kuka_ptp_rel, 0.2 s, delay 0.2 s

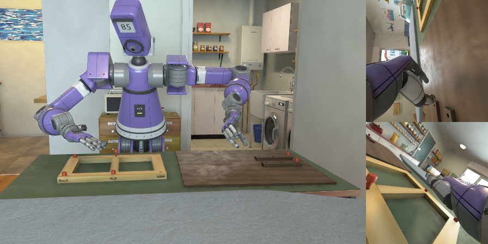R joints 49 49 -31 106 65 -33 -14, 558 -152 889, 36 31 -88, 68 57 47, 30, tips 55 104 74, 27 143 97, 4 153 102, -17 145 98. L joints 100 96 -95 121 31 -22 -3, 483 415 933, 57 46 -68, -63 78 1, 19, tips 15 -23 124, 16 -71 126, 7 -44 75, -10 -40 66. Torso joints 421. Base. Camera 1775 82 1243, -98 8 -17, 8 100 1

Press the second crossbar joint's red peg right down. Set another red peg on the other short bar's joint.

R: PTP_REL {A1 -3.02, A2 -9.06, A3 3.17, A4 3.01, A5 -10.74, A6 -7.11, A7 3.56}
R: GRIP(29.8)
L: PTP_REL {A1 -0.45, A2 -0.15, A3 0.68, A4 -6.97, A5 5.80, A6 1.74, A7 -3.80}
L: GRIP(18.8)
